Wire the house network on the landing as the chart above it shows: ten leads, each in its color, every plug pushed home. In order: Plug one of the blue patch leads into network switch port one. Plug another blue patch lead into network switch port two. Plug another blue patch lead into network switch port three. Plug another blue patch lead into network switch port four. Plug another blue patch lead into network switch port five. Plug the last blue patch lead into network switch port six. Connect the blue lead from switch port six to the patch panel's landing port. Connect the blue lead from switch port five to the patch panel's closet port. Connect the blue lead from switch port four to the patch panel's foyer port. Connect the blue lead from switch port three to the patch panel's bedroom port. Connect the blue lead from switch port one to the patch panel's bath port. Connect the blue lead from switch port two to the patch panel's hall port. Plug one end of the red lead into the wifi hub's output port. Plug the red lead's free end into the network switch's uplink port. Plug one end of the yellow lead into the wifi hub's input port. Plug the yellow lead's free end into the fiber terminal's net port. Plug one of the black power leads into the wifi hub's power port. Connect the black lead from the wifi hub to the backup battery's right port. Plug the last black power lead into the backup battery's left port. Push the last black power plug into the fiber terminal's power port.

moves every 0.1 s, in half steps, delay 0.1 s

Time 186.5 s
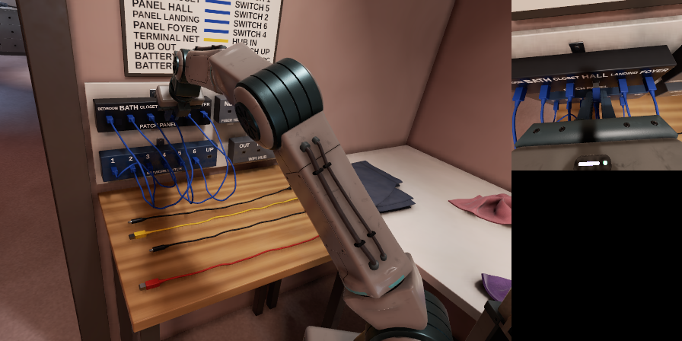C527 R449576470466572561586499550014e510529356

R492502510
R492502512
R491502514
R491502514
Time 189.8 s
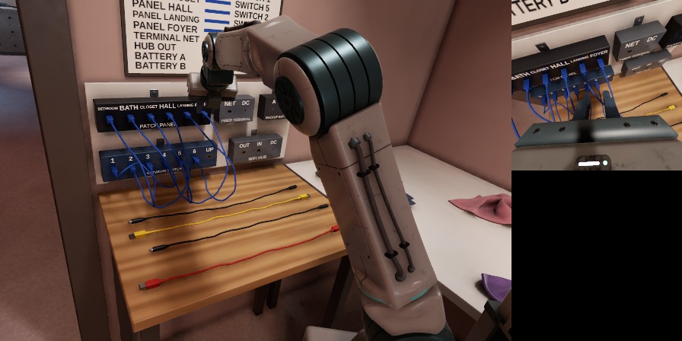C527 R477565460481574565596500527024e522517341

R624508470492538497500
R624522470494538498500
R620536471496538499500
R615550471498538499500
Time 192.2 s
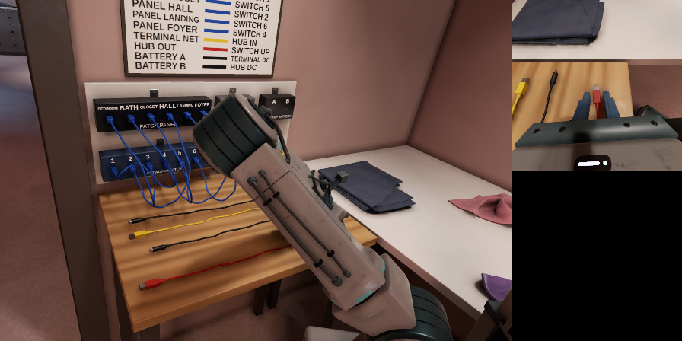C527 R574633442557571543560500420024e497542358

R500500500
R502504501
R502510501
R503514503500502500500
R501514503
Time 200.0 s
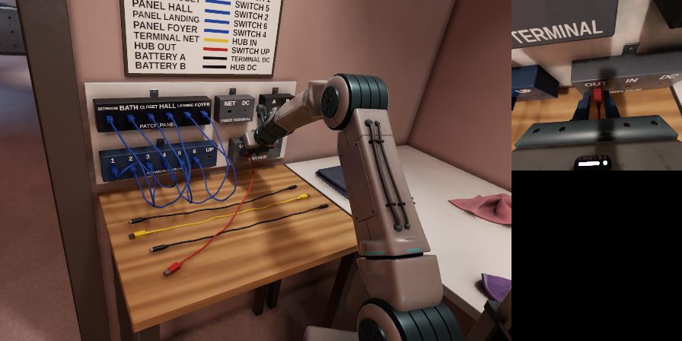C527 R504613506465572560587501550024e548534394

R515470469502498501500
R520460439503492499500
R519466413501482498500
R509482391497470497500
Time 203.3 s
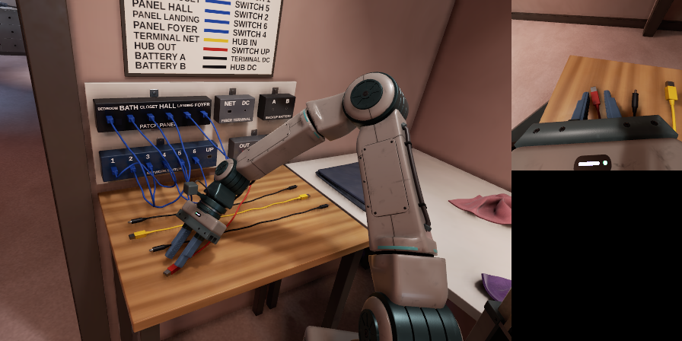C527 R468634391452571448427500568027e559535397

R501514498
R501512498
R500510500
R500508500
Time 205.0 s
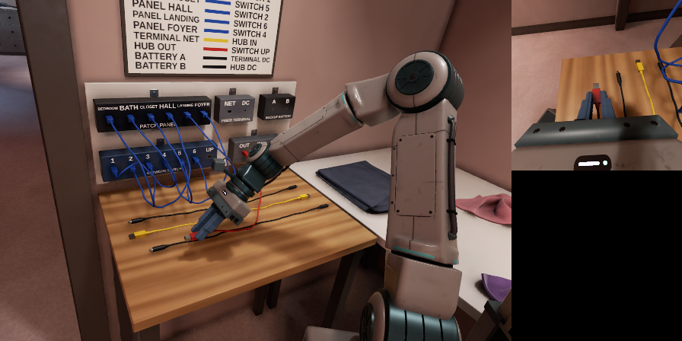C527 R481620403438572468454500589014e572522382

R578480594501552496500
R575480597501552496500
R567482603501554496500
R557484608499558497500
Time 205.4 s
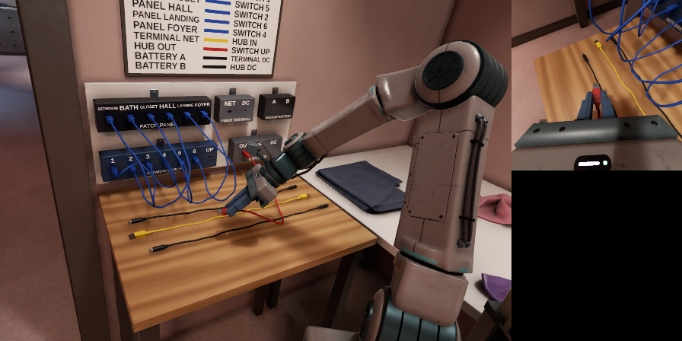C527 R498615423433574493490500600014e578517372

R541486611500560500500
R524486611502560501500
R503490611502558501500
R486494611501558503500
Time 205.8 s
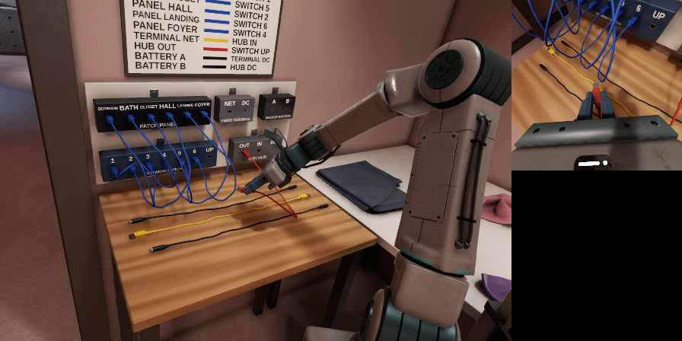C527 R507612446436574522532500595014e578516371

R469496610503560503500
R458500604504558501500
R449502588504548501500
R441506569504538501500
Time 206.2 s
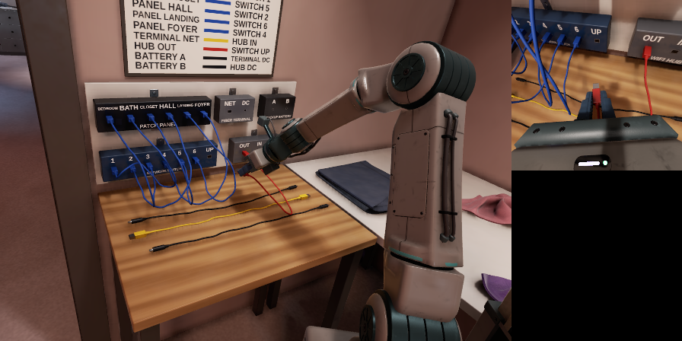C527 R502611469449572547568501573014e566519378

R438510551504530501500
R432512538503524499500
R433514528503518499500
R437512519503512499500
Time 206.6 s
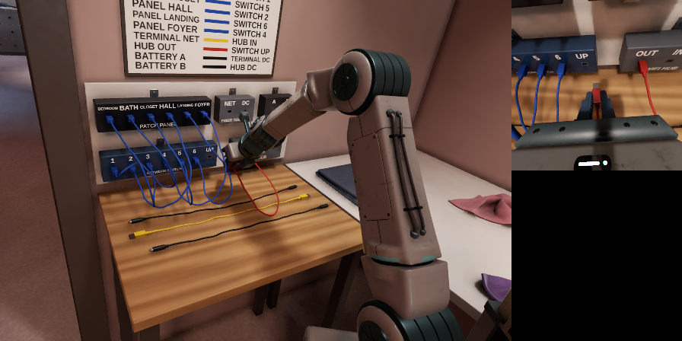C527 R490613481461571558583501555014e544524380

R457510509502508501500
R475506504500504500500
hold
hold
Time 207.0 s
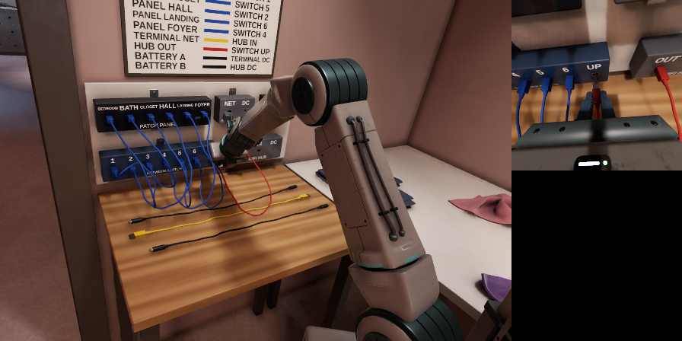C527 R480615484465571562587500549014e531528379

hold
hold
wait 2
R499498502
R499494504
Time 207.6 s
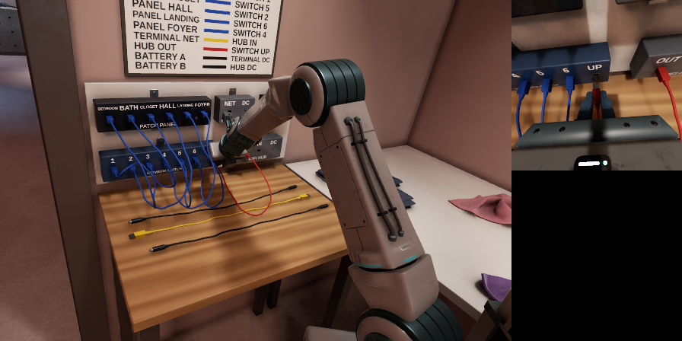C527 R480615484465571561587500550014e531528379

R497492508
R497492508
R497494509500502500500
R497496509
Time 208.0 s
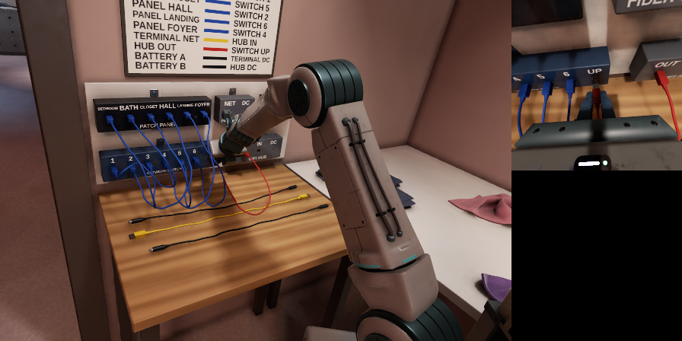C527 R480614485465571561587500550014e530528379

R494498511
R494500511
R495500509
R495502509
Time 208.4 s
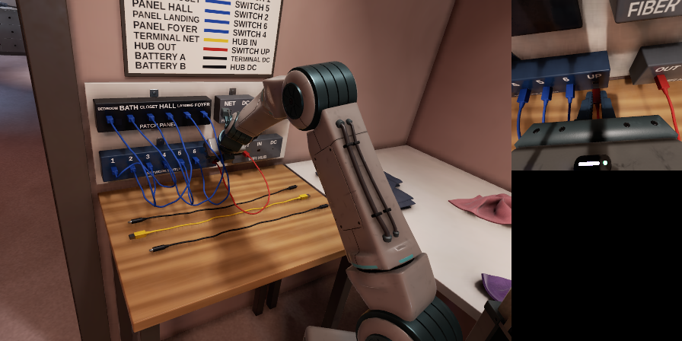C527 R479613487466571562587500549014e528530379

R494500511
R494500513
R494500513
R494500513
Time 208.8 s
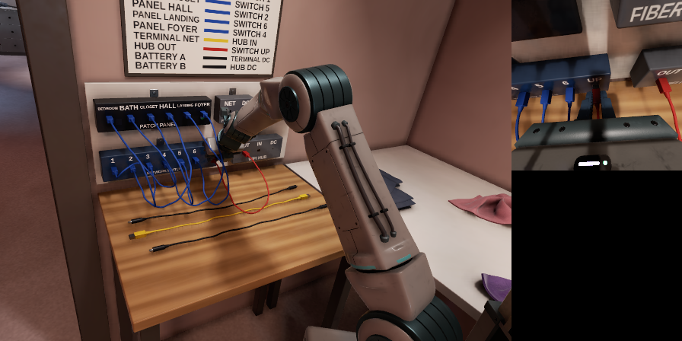C527 R478613489466571561587500549014e527531380

R490500516
R490500518
R489500521
R490500518
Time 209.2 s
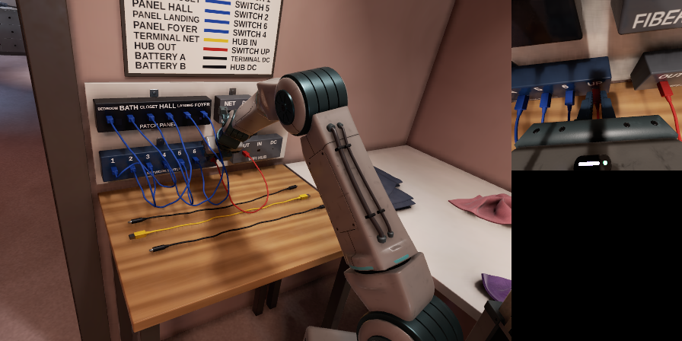C527 R477613490466572561587500549014e525533381

R488500523
R485500527
R499502504502500501500
hold
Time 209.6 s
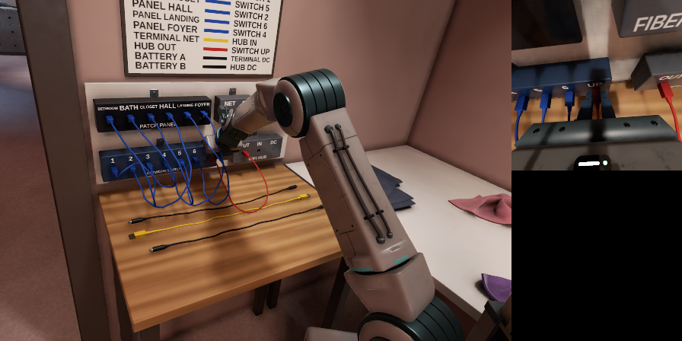C527 R477613490466573560587500549014e524534382

hold
hold
hold
hold
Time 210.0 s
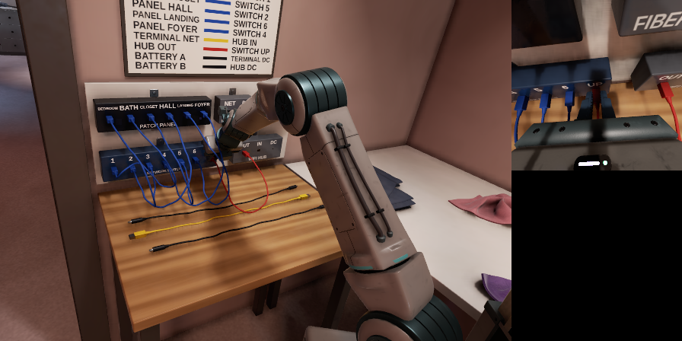C527 R477613490466572560587500549014e525533381

R499500504504502501500
R501500503
hold
hold
R501500503500500500510
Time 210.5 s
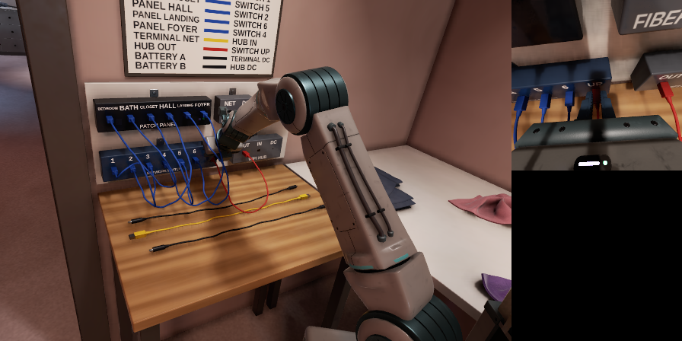C527 R477613490466571562587500549014e526532381

hold
R501498498
R506482487
R518466479
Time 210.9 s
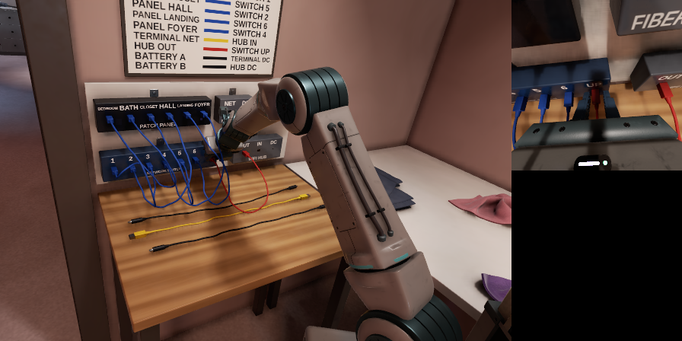C527 R477613491466571562587500549024e526532381

R540462482500498500500
R561468493
R590476507500502500500
R611482510500508500500
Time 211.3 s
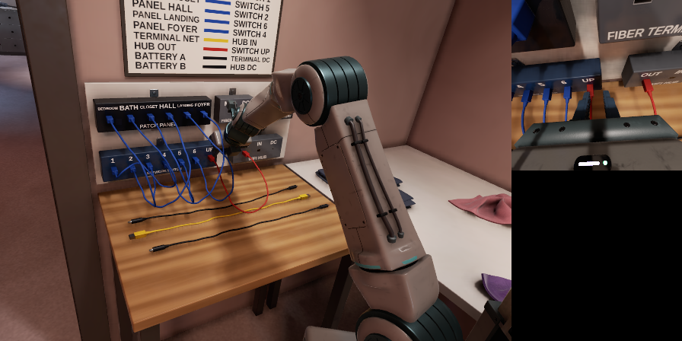C527 R485607488465571561587500550024e533526377

R616498493496522499500
R609516471492538497500
R593530451491550497500
R586536445491558497500
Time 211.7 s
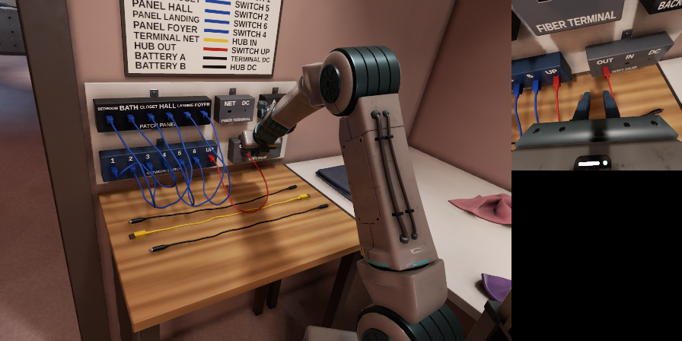C527 R508606486475573564593500536024e540521373

R582538445492560499500
R577538454494562498500
R570538467496564499500
R560538478499562497500
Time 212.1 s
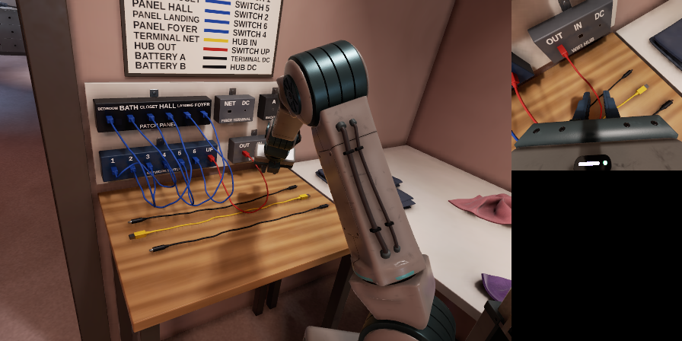C527 R526614475503577564600501495024e523523363

R553538493503562499500
R547538505505562497500
R542536514506560494500
R544536519506556494500
